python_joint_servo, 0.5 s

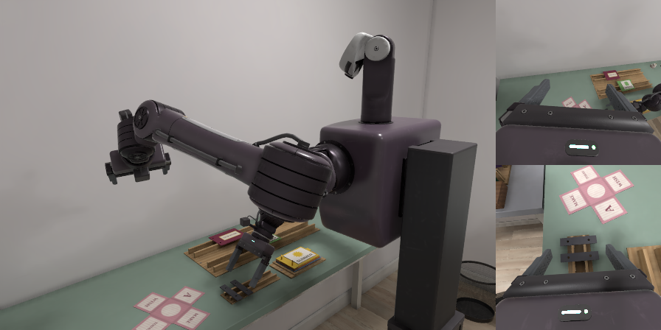R joints 57 11 -87 95 -46 -21 -117, 348 212 56, 0 65 -76, 100 -1 0, 106. L joints 71 132 -55 120 -38 36 -82, 400 471 420, 78 -29 -56, -30 -95 8, 110. Torso joints 791. Base. Camera -410 780 648, 76 -61 -25, -63 -77 -3
right.servo_j([0.997, 0.186, -1.523, 1.663, -0.797, -0.360, -2.033])
right.gripper.move(0.106)
left.servo_j([1.232, 2.302, -0.957, 2.097, -0.670, 0.637, -1.435])
left.gripper.move(0.110)
torso.move(0.791)
base.move(0.000, 0.000, 0.000)

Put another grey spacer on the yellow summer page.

right.servo_j([0.959, 0.181, -1.568, 1.604, -0.723, -0.347, -2.105])
